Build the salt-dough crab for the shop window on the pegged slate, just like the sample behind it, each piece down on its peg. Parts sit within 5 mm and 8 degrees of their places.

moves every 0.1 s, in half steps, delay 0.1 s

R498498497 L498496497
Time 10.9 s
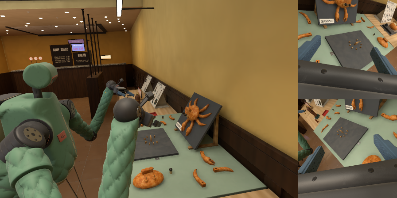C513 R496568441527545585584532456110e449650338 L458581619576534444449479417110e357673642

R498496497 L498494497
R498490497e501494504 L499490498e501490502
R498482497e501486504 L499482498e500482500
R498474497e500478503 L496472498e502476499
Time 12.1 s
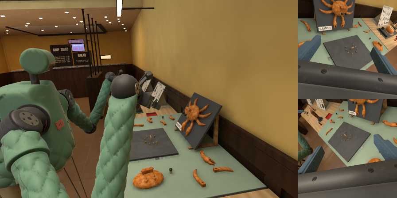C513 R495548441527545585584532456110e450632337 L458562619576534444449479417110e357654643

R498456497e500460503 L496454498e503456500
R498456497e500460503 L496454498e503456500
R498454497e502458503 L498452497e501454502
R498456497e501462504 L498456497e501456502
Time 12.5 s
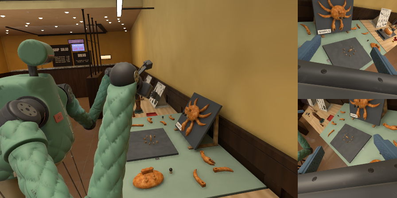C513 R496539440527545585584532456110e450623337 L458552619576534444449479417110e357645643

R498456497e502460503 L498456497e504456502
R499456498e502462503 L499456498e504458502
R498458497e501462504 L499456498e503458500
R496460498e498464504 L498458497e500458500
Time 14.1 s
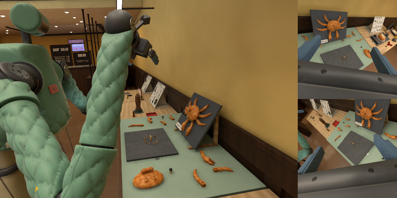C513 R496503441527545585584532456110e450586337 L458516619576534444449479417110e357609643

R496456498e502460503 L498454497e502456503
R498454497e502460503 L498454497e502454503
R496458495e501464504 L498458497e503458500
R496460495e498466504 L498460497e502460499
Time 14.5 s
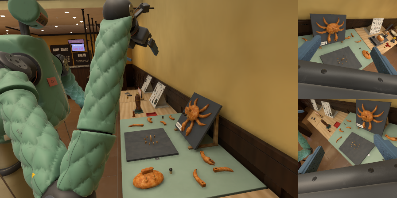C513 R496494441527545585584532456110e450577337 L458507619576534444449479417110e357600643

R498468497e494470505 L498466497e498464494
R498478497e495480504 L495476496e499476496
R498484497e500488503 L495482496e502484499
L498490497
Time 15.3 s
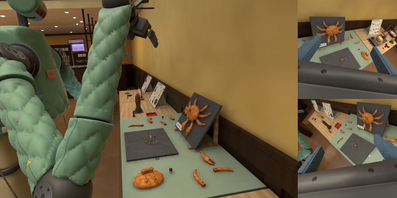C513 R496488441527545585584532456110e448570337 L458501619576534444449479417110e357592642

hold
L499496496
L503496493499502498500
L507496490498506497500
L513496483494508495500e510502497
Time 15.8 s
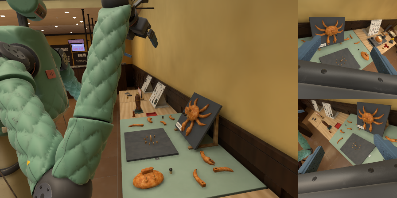C513 R496487441527545585584532456110e448570337 L459501619576533444448479417110e357592642

L519494479491510494500e510502497
L523494474490512493500e516504496
L526494471489514491500e521508492
L533496467485514489500e525510490
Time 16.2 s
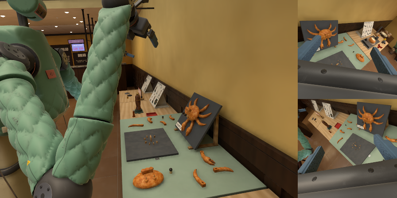C513 R496488441527545585584532456110e448570337 L463500615572527437441476423110e359593641

L539494462482516488500e528512487
L542492460479518488500e531512485
L546490457478518486500e535512484
L552490455475518486500e539514482
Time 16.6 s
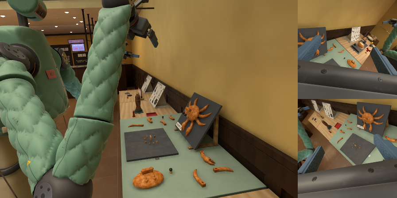C513 R496487441527545585584532456110e448570337 L473500607564510424429471436110e364596638

L555490453471518487500e541516478
L561490451468516486500e544516476
L567492449465514489500e546516474
L570494450463512490500e549516472
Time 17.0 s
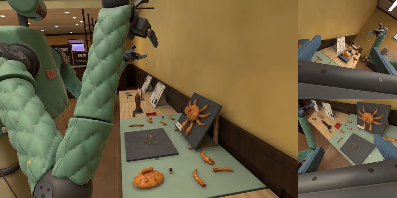C513 R496488441527545585584532456110e448570337 L485499598555490417420467451110e372599634

L579498448460512492500e552516470
L585502446459510495500e555514467
L592508443460506499500e557512466
L599518439458502503500e559512462
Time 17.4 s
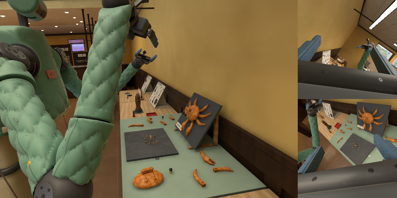C513 R496488440527545585584532456110e448570337 L504499586546460421414459471110e381602628

L607528433459500508500e561512461
L611540425462498512500e564510459
L617552416465496520500e566508458
L620566406467494526500e566504458
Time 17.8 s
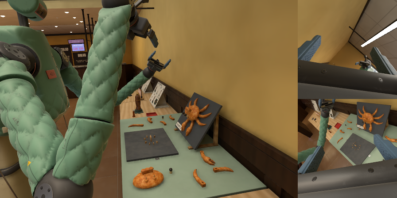C513 R496488440527545585584532456110e448570337 L528507570549442435417446485110e393605620

L622582392472494530500e567502456
L617596379479494535500e570498454
L607602368486494539500e570494454
L598606353492496540500e577488452
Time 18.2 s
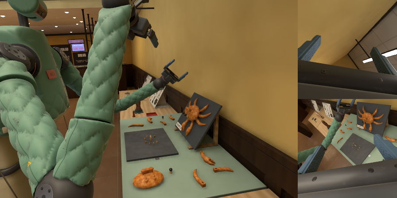C513 R496488440527545585584532456110e448570337 L555526546565444448432427494110e406606611

L587602341498498541500e585480454
L577600323505500541500e594470452
L560588326510504537500e595462454
L546582324514506537500e596454453
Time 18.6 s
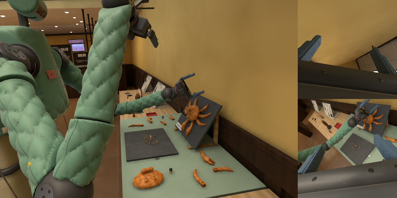C513 R496488440527545585584532456110e448570337 L572545516577462449453412495110e422603600

R495496504 L531576337519506533500e594448457
L519580338523508532500e594442457
L510584353528506532500e589438456
L501586361533506528500e588434454
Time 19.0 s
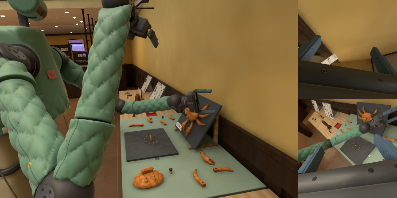C513 R496488440527545585584532456110e449569337 L580566474581492442478404482110e439595590

L493590377536506526500e583432455
L487592396538506525500e577430457
L483590411539506524500e574426456
L480590428542506524500e572426453
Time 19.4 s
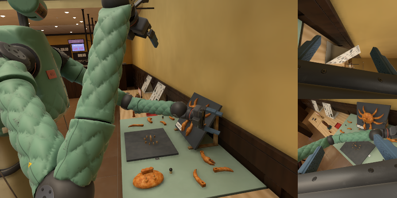C513 R496488440527545585584532456110e449569337 L579587449577523441494409458110e454583581

L480588445542506521500e567426452
L480582462543504518500e560426454
L482578478543502516500e555428453
L485570496542502514500e549434455
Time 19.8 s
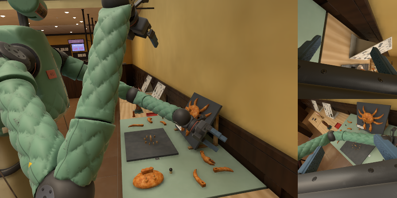C513 R496488440527545585584532456110e449569337 L576606438571550450504427432110e467570573

L487562507541502512500e545436453
L490554517541500512500e539440452
L494546526540500511500e535444453
L498538531536500509500e530450453
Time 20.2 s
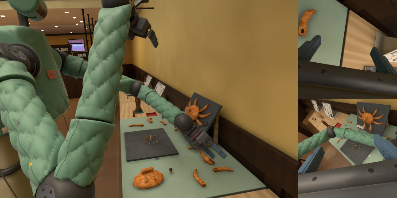C513 R496488440527545585584532456110e449569337 L574620440566569468509451413110e475557566

L501530539535498507500e526452457
L501522539532498507500e523456456
L502518540529498506500e520464459
L502514540526496506500e516470461
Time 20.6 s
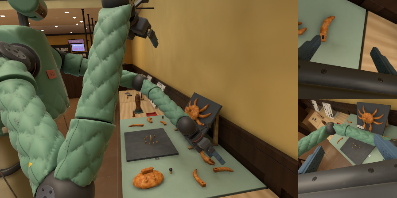C513 R496488440527545585584532456110e449569337 L575627447562577487512475404110e481545560

L504506536524496505500e511474465
L506502535522498504500e510478466
L503500532518498502500e510482466
L503498528514498502500e508486470
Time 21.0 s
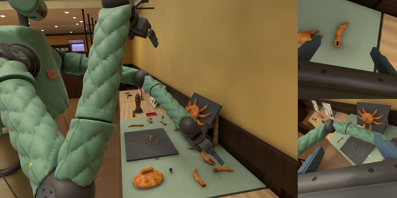C513 R496488440527545585584532456110e449569337 L576630455560580502514492401110e484538557

L502496520511498502500
L500498517508498501500
L500496510
hold
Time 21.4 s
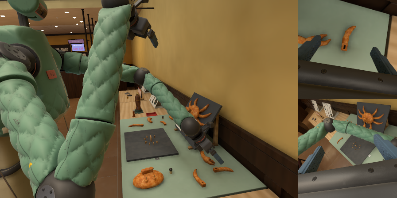C513 R496488440527545585584532456110e449569337 L577630459559580509515499401110e485534555

hold
L497496502502500499500
hold
L496496501500500500460
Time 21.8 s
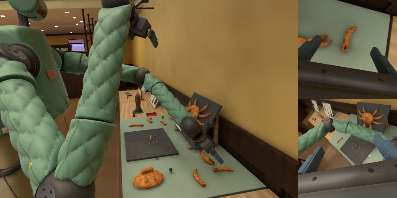C513 R496488440527545585584532456110e449569337 L578630459560580509515500401110e485534555

L498498501500500500460
L504502502500500500460
L508508504500500500460
L512512503500500500460
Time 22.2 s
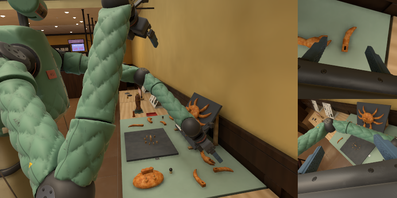C513 R496488440527545585584532456110e449569337 L578630459559580509515500401074e485534554

L518520504500500500460
L524526505500500500467
L526542506
L525556504
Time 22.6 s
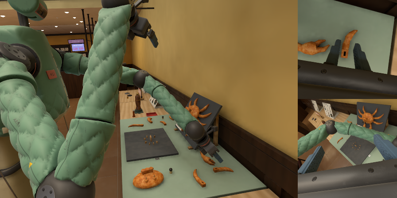C513 R496488440527545585584532456110e449569337 L584636460559580510515501401029e484538551

L515554504e487542445
L504544502499498498500
L500524503
L495516504500500500500
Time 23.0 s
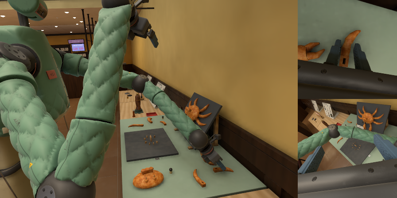C513 R496488440527545585584532456110e449569337 L587648460559580510516500401029e483544544

hold
hold
L497496500
hold
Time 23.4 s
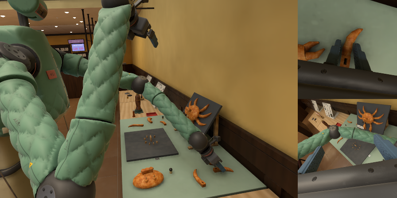C513 R496488440527545585584532456110e449569337 L587649460559580510516500401029e482546543

hold
hold
L495494504
L494492505
hold
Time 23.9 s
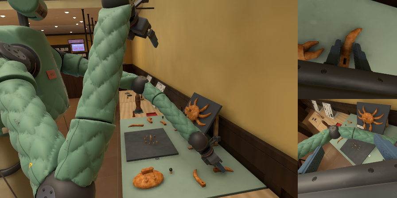C513 R496488440527545585584532456110e449569337 L587649460559580510516500401029e482546543

hold
hold
L497496502500500500497
hold
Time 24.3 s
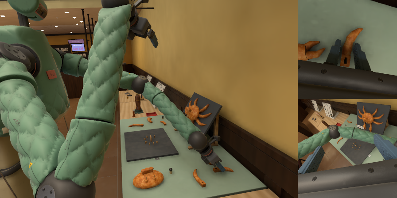C513 R496488440527545585584532456110e449569337 L586649460559580510516500401029e482546543

L497496502500500500497
hold
L497496502500500500497
hold
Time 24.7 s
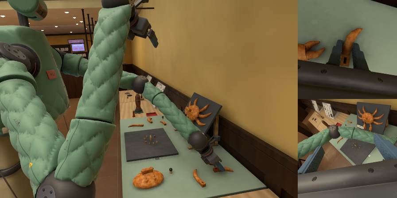C513 R496488440527545585584532456110e449569337 L586649460559580510516500401022e482546544

L498496501500500500497
hold
L497494502
L496482501
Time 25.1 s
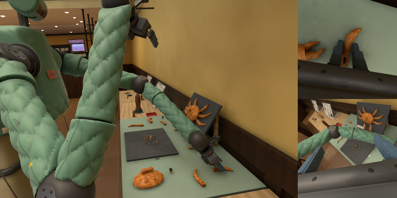C513 R496488440527545585584532456110e449569337 L587649460559580510516501401021e482546543

L495468504
L483452514499496498500
L468444528499492498500
L447450550500486500500
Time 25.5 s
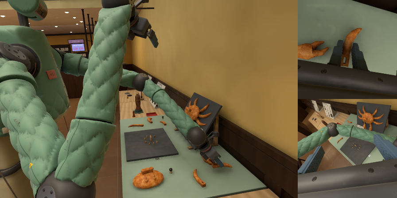C513 R496488440527545585584532456110e449569337 L584641462559580511518500402021e483543547

L426468568501482502500e498482566
L417480577500480500500e495486568
L414486579500478500500e489496570
L413492578501478502500e486504562
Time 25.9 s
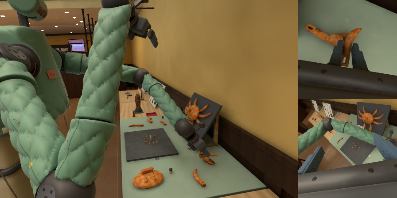C513 R496487440527545585584532456110e449569337 L569635476558579518530500405021e483536565

L415492576501476502500
L416490578500474500500
L417492580500474500500
L421492582501474502500
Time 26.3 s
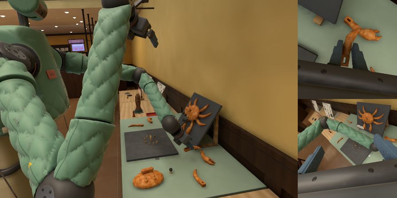C513 R496488440527545585584532456110e449569337 L554634490554580527545500411021e479535582

L422492586501474502500e476502559
L427492590501472502500e474500560
L431490592501474502500e470504561
L434490597501474502500e465502567
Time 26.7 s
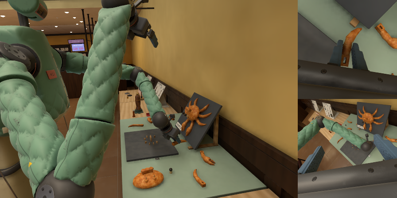C513 R496488440527545585584532456110e449569337 L536632511547580538563500422021e473535597

L441490599500474500500e464500566
L443490603500476500500e461498565
L445490601501478502500
L447490600501480502500
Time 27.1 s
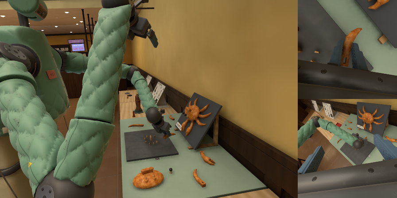C513 R496487440527545585584532456110e449569337 L524630532540580545575500434021e464534614

L447490600500480500500
L454494587500484500500
L466500566500490500500
L478510541500494500500e484500516
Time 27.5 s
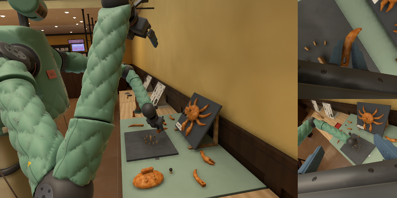C513 R496487440527545585584532456110e448569337 L514629551533580550583500444021e453532629

L490514517
L498510504
hold
hold
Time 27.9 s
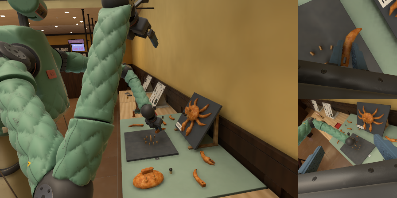C513 R496488440527545585584532456110e448570337 L512631555533580550584500446021e450532632

hold
L493504510
L488512521501498502500
L481522536
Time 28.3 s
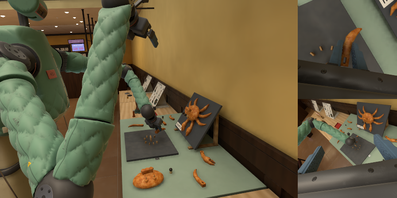C513 R496488440527545585584532456110e448569337 L512632556532580550584500446021e450533633

L478530545
L479530542500498500500
L484522529
L490514517
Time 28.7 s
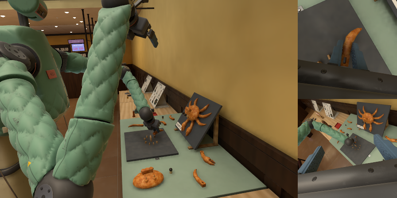C513 R496487440527545585584532456110e448569337 L508638564531580551585501447021e445534637

L496508508
L498504501
hold
hold
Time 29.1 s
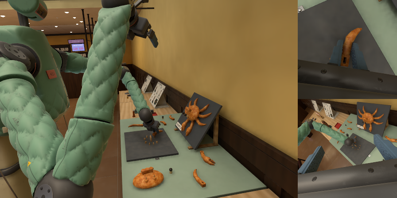C513 R496488440527545585584532456110e448569337 L507641565531580551585501447021e443535638

hold
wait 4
L498500501
hold
L497504500
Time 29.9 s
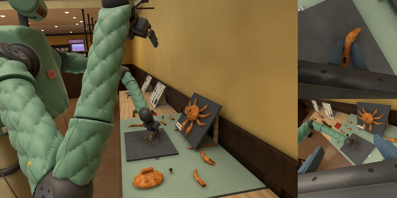C513 R496488440527545585584532456110e448569337 L507641565531580551585501447021e443536638

L497506500
L498508501
L498510501
L497512500
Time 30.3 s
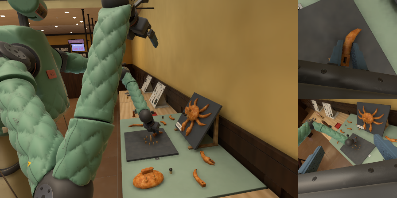C513 R496488440527545585584532456110e448569337 L508643565531580551585501447021e444537637

L497512500
L497510500
hold
hold
